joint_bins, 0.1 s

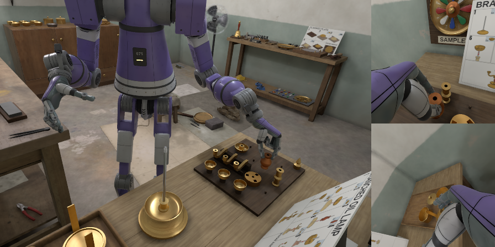R joints -4 10 4 138 32 -62 79, 396 -119 1044, 44 85 -29, 77 -52 -35, 96, tips 15 -12 123, 21 106 124, 4 106 125, -13 107 122. L joints -16 14 33 112 1 -56 75, 281 504 854, 46 -5 -89, -12 -99 -1, 7, tips 15 -31 124, 15 -63 125, 7 -44 63, -10 -42 56. Torso joints 525. Base. Camera 1003 184 1365, -87 1 -49, -2 100 7

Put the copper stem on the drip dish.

128 128 128 128 128 128 128 255 128 128 128 128 128 128 128 128 128 128 128 128 128 132 123 137 133 122 124 0 128 128 128 128 128 128 128 128 128 128 128 128 128 128 128 128
